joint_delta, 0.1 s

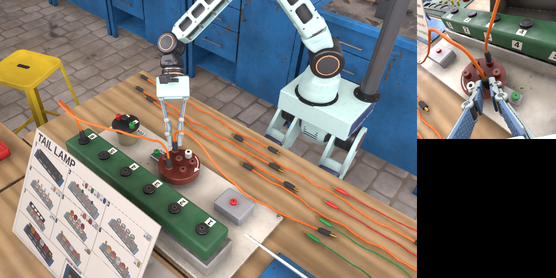R joints 55 33 18 102 47 52 -116, 545 -184 101, 50 50 -70, 71 -71 0, 14. Torso joints 302. Base. Camera 1143 438 905, -57 -47 -68, -65 76 2

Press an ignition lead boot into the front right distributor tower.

R500500499498499503502515 B500500500
